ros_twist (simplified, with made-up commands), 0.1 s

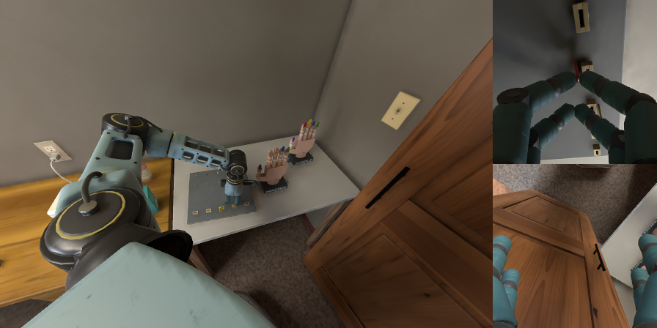R 397 -189 605, 0 0 -100, 0 100 0, 112, tips 19 -66 131, 19 66 131, -19 66 131, -19 -66 131. L 373 340 49, -9 11 -99, -75 -66 0, 2, tips 19 12 130, 19 -6 130, -19 -7 132, -19 7 132. Base. Head 39 46. Camera 116 52 652, 54 44 -71, 63 -78 0

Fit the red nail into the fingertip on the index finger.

right_twist: {linear: {x: 0.000, y: 0.000, z: 0.000}, angular: {x: 0.00, y: 0.00, z: 0.00}}
right_gripper: {position: 0.112}
right_thumb: {thumb_x: 0.000, thumb_y: 0.000, thumb_z: 0.000}
right_index: {index_x: 0.000, index_y: 0.000, index_z: 0.000}
right_middle: {middle_x: 0.000, middle_y: 0.000, middle_z: 0.000}
right_ring: {ring_x: 0.000, ring_y: 0.000, ring_z: 0.000}
left_twist: {linear: {x: 0.000, y: 0.000, z: 0.061}, angular: {x: 0.00, y: 0.00, z: 0.00}}
left_gripper: {position: 0.000}
left_thumb: {thumb_x: 0.000, thumb_y: -0.076, thumb_z: -0.030}
left_index: {index_x: 0.000, index_y: 0.110, index_z: -0.048}
left_middle: {middle_x: 0.000, middle_y: 0.104, middle_z: -0.051}
left_ring: {ring_x: 0.000, ring_y: -0.104, ring_z: -0.051}
cmd_vel: {linear: {x: 0.000, y: 0.000}, angular: {z: 0.00}}
head: {pan: 0.00, tilt: 0.00}
